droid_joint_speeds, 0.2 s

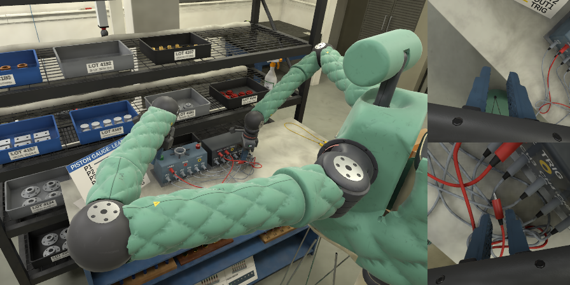R joints 99 51 -125 131 -112 59 -134, 576 -185 72, 12 10 -99, 62 -79 0, 19. L joints 109 65 -104 128 -97 83 -107, 654 306 310, 25 4 -97, 18 -98 0, 23. Torso joints 789. Camera -20 901 957, 49 -68 -55, -80 -60 3

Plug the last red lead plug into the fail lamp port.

[-0.14, 0.04, -0.02, -0.01, -0.37, -0.22, 0.14, 0.83, 0.00, 0.00, 0.00, 0.00, 0.00, 0.00, 0.00, 0.79, -0.001]
